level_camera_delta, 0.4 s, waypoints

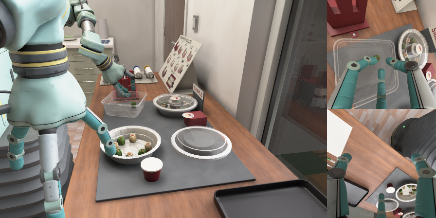R -144 222 266, 0 100 0, -29 0 96, 142, tips 0 -82 147, 71 41 147, -71 41 147. L -144 327 916, 47 80 38, 79 -57 22, 24, tips 0 20 147, 17 -10 147, -17 -10 146. Base. Camera 425, 1 41 91, 100 -2 0

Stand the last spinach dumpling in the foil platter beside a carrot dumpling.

R500500500 L505498507520564535501t500499500i500500500m500500500 B500500500
